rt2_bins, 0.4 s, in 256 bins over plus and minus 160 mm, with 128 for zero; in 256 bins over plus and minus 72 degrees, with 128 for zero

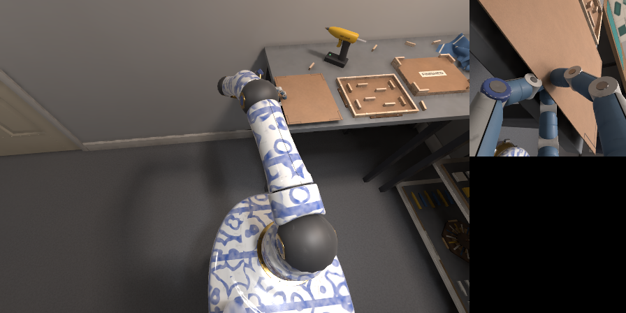R 653 -123 20, 1 -93 -37, -86 -19 46, 0, tips 0 -6 145, 9 6 146, -5 3 145. Base. Head -6 60. Camera 6 144 702, 49 -5 -87, -10 -100 0

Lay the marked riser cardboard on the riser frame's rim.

0 128 127 141 113 128 128 215 128 128 128 128 128 128 128 128 128 128 128 128 128 128
